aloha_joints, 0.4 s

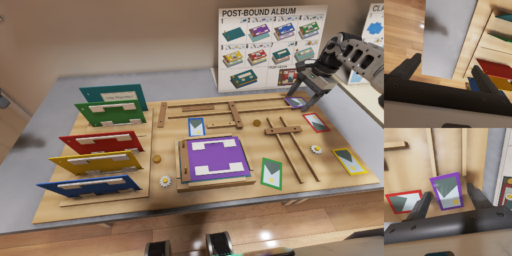R joints 73 43 -75 29 -91 83 -114, 538 -474 31, -1 14 -99, 99 14 1, 78. L joints 106 72 -97 89 -85 99 16, 434 435 215, 0 0 -100, -1 -100 0, 110. Torso joints 398. Base. Head -7 52. Camera 115 -9 464, 61 -8 -79, -12 -99 0
[1.847, 1.259, -1.687, 1.555, -1.485, 1.722, 0.284, 1.00, 1.268, 0.755, -1.308, 0.511, -1.589, 1.454, -1.989, 0.71, 0.398, 0.000, 0.000, 0.000, -0.123, 0.905]

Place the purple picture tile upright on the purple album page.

[1.847, 1.259, -1.687, 1.555, -1.485, 1.722, 0.284, 1.00, 1.269, 0.755, -1.308, 0.511, -1.589, 1.455, -1.989, 0.41, 0.398, 0.000, 0.000, 0.000, -0.123, 0.904]
